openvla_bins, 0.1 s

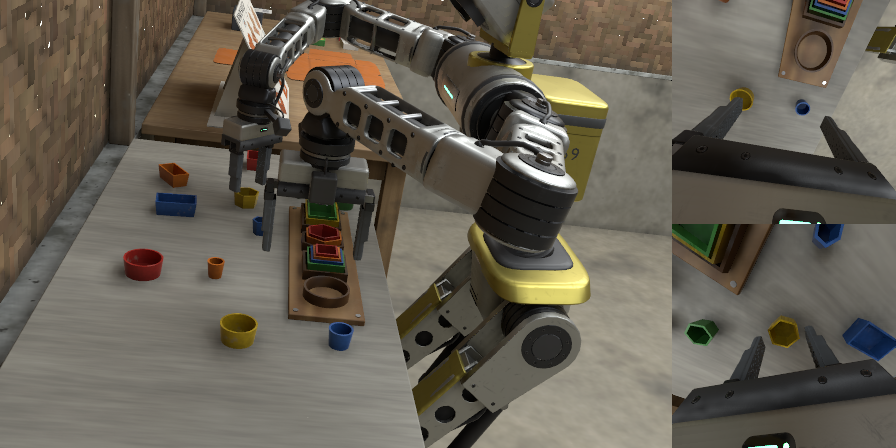R -161 -79 1448, -14 90 40, -62 24 -75, 57. L -31 28 1045, -13 91 40, 99 10 10, 110. Base. Camera 581, 14 -91 -40

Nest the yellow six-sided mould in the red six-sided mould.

127 131 129 128 128 128 132 128 128 128 128 128 128 254 128 128 128
